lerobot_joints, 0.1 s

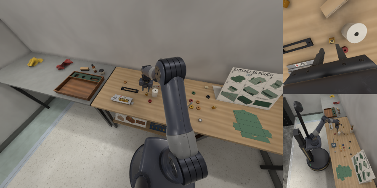R joints -28 56 66 0 57 28, 549 263 80, 0 0 -100, 0 -100 0, 40. Torso joints 528. Base. Camera 13 172 745, 58 14 -80, 24 -97 0
{"j1.pos": -28.2, "j2.pos": 56.4, "j3.pos": 66.2, "j4.pos": 0.2, "j5.pos": 57.4, "j6.pos": 28.2, "grip.pos": 36, "t1.pos": 528.3, "forward.pos": 0.0, "left.pos": 0.0, "turn_left.pos": 0.0}

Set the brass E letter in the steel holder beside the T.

{"j1.pos": -27.0, "j2.pos": 57.9, "j3.pos": 66.3, "j4.pos": 0.3, "j5.pos": 55.7, "j6.pos": 35.9, "grip.pos": 36, "t1.pos": 528.3, "forward.pos": 0.0, "left.pos": -0.1, "turn_left.pos": 0.0}
